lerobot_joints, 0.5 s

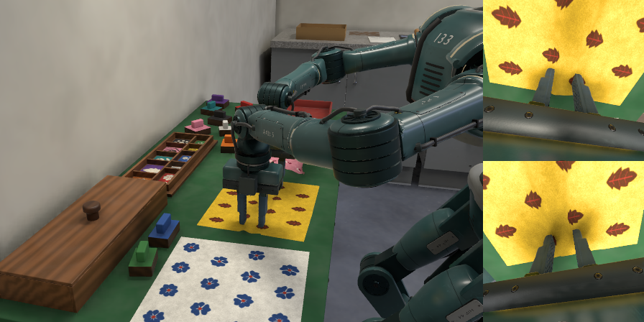R joints 76 4 -89 79 -103 87 -14, 447 53 13, 0 0 -100, 100 -2 0, 29. L joints 80 51 -93 102 81 -80 -40, 454 233 13, 0 -1 -100, -100 3 0, 29. Torso joints 317. Base. Camera 279 1020 490, 22 -89 -40, -97 -24 0
{"right_j1.pos": 76.3, "right_j2.pos": 4.3, "right_j3.pos": -89.0, "right_j4.pos": 79.3, "right_j5.pos": -103.4, "right_j6.pos": 87.2, "right_j7.pos": -13.6, "right_grip.pos": 26, "left_j1.pos": 79.5, "left_j2.pos": 50.7, "left_j3.pos": -93.0, "left_j4.pos": 102.1, "left_j5.pos": 81.4, "left_j6.pos": -80.3, "left_j7.pos": -39.7, "left_grip.pos": 26, "t1.pos": 317.1, "forward.pos": 0.0, "left.pos": 0.0, "turn_left.pos": 0.0}

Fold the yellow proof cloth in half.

{"right_j1.pos": 76.1, "right_j2.pos": 4.3, "right_j3.pos": -89.2, "right_j4.pos": 79.1, "right_j5.pos": -103.5, "right_j6.pos": 87.0, "right_j7.pos": -13.7, "right_grip.pos": 23, "left_j1.pos": 79.4, "left_j2.pos": 50.6, "left_j3.pos": -93.0, "left_j4.pos": 101.6, "left_j5.pos": 81.9, "left_j6.pos": -80.4, "left_j7.pos": -40.2, "left_grip.pos": 22, "t1.pos": 316.7, "forward.pos": 0.0, "left.pos": 0.0, "turn_left.pos": 0.0}
